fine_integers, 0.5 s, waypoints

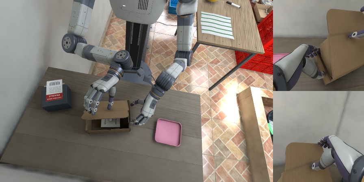R 652 -41 1028, 80 -4 -60, 52 -48 71, 78, tips 14 0 124, 21 93 126, 4 93 125, -13 93 121, -28 94 108. L 601 80 889, 14 -65 -75, -98 -18 -2, 72, tips 12 -4 124, 24 -93 125, 4 -89 125, -13 -90 122, -27 -90 109. Base. Camera 819 74 1583, -44 1 -90, -16 98 9
65151,-4109,102803,21138,12337,10235,7831,1361,-18,12404,2115,9322,12585,394,9303,12514,-1273,9342,12145,-2761,9368,10757,60134,8009,88883,19781,-16607,7743,7222,1222,-372,12384,2423,-9253,12515,439,-8934,12534,-1276,-8986,12191,-2702,-9049,10873,0,0,0

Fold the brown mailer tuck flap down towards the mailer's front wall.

66650,-2791,102113,22281,15995,6996,7815,1542,27,12405,2111,9340,12582,396,9278,12515,-1271,9360,12144,-2790,9531,10742,59991,7895,87533,19918,-16463,7310,5737,1481,-411,12473,1681,-8088,12500,435,-8914,12532,-1306,-8980,12188,-2745,-9087,10860,5,-4,0
